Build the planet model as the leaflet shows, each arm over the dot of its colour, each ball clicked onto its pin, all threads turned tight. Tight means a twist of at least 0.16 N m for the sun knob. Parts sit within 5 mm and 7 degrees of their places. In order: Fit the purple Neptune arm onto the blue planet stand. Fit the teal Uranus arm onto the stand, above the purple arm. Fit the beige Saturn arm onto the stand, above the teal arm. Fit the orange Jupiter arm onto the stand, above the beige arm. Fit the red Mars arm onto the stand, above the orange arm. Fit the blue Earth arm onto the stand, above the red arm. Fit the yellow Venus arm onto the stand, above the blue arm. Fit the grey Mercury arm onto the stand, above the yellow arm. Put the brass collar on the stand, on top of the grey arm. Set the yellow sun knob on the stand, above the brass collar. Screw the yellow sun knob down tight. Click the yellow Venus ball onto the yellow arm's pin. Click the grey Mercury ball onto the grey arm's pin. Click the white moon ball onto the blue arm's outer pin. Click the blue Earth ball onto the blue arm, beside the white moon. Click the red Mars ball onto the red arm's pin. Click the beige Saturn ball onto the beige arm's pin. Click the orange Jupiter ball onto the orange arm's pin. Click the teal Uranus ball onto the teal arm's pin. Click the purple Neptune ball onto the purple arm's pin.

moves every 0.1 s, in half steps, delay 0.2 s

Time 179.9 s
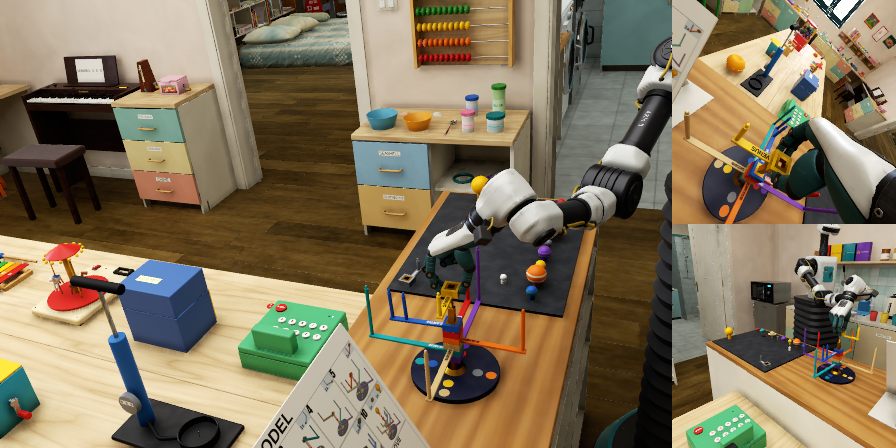C527 R534674500499600500410500543026t514525624i523566626m507566625r490543556l478542551e620650533

R502528498
R504528501
R504528501
R504532501
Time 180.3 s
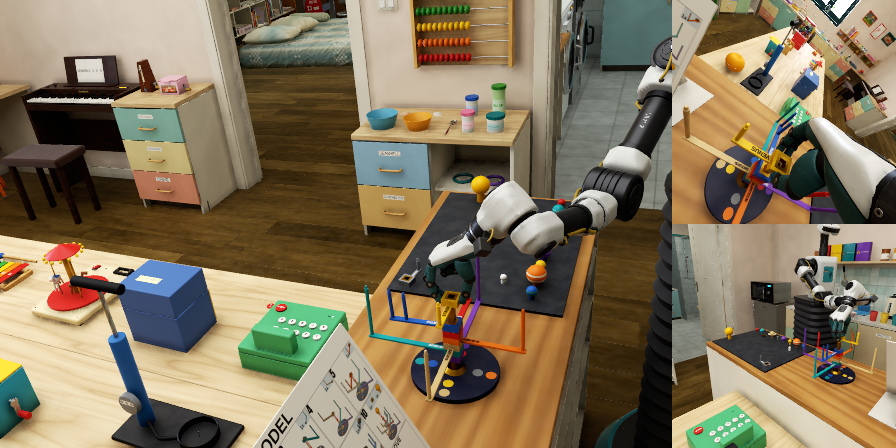C527 R534680499499600499410499544026t514525624i523566626m507566625r490543556l478542551e621652534

R504534499
R504530499
R504520499
R504512499
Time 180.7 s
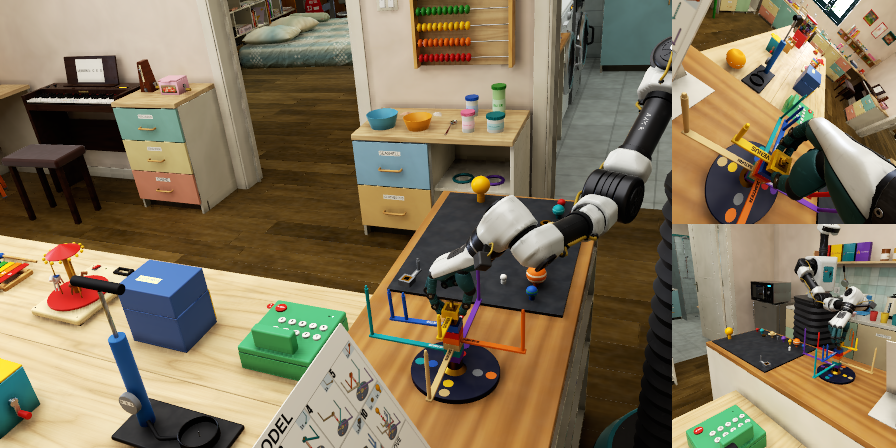C527 R534687500499600499410499544026t514525624i523566626m507566625r490543556l478542551e622654535

hold
hold
hold
Rt502512497i500493498m499495498
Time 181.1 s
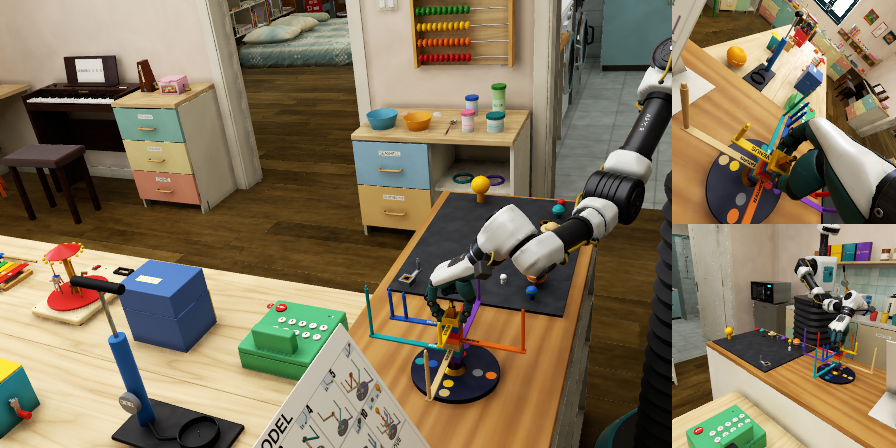C527 R534691500498600499410499544026t514525624i523566626m507567625r490543556l478542551e623655535

R504494499t500499500i500499500m500499500
Rt500498500i500502500m500502500
R504492499t500496500i499504500m500504500
Rt500490500i500512500m500510500r500499502l500499501
R502490500t501491500i500514499m500512500r500500504l501497503
R502482500t501494500i500508499m500508500r500499504l500498504
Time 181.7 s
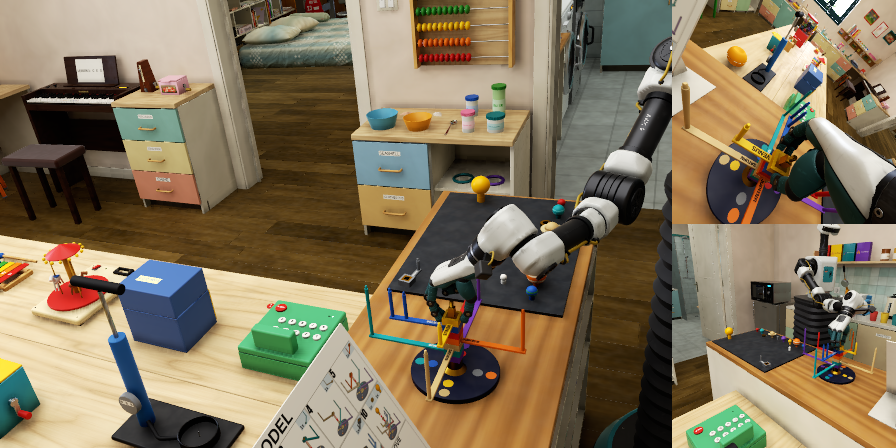C527 R534690499499600499410499544037t514520624i523572626m506572625r490543556l478542551e623655535

R502468502m500503500r500497504l501499506
R502444502i500499500r500497504l501499505
R501426504r500498504
R499426514500494500500r500500502l500500502
